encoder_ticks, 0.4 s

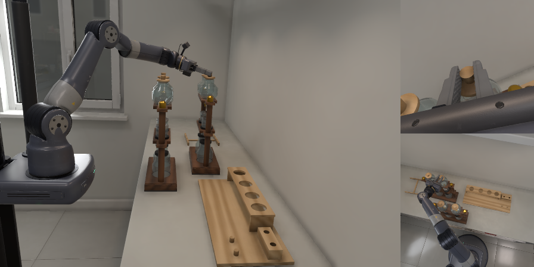R joints -50 43 55 -75 60 -91, 627 385 1277, 94 -19 -28, -19 -98 1, 20. Torso joints 574. Base. Camera 458 -1012 1399, 10 96 -28, 99 -9 5
1480,2536,2672,1190,2732,1011,20,574,0,0,2048

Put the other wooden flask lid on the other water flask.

1478,2540,2677,1186,2731,1020,12,573,0,0,2048
